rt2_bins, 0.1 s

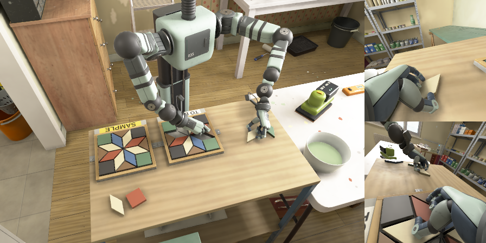R 422 -188 26, -23 48 -84, 90 44 0, 28, tips 12 11 91, 13 66 92, 5 37 58, -8 35 52. L 572 -14 9, -4 -61 -79, -100 7 0, 21, tips 14 -16 91, 14 -62 91, 5 -37 59, -8 -34 52. Base. Camera 1001 -659 874, -57 37 -73, 55 83 -1

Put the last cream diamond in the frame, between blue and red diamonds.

0 130 122 133 128 128 123 161 128 128 128 128 128 128 128 128 128 128 128 128 126 125 135 128 128 123 236 128 128 128 128 128 128 128 128 127 128 128 127 128 128 128
